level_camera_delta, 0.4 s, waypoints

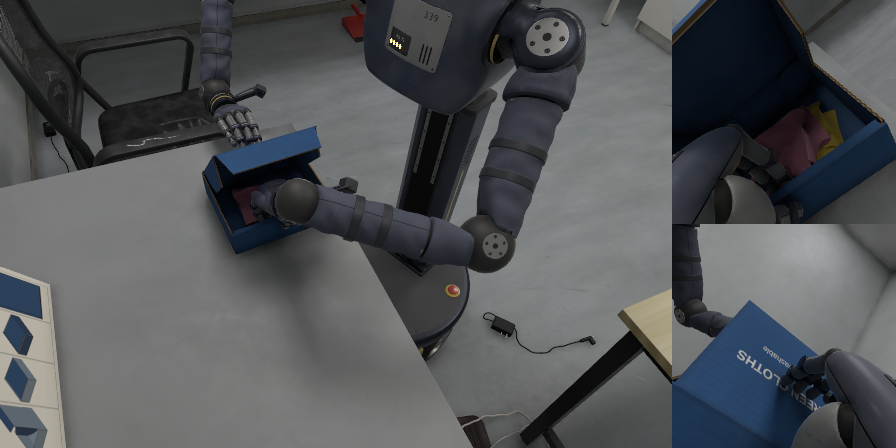R -134 744 805, 38 48 -79, 21 -88 -43, 84, tips 15 -3 125, 21 96 126, 4 96 125, -13 96 121, -27 94 107. L -62 780 650, -3 100 8, 42 8 -90, 5, tips 15 -36 125, 21 -56 125, 3 -56 125, -12 -55 122, -27 -56 109. Base. Camera 1633, 4 77 64, 100 -6 0

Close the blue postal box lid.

R500501499499500500501t500499500i500501500m500500500r500500500l499503498 L500501500500500500509t500505500i500495500m500495500r500495500l500495500 B500500501
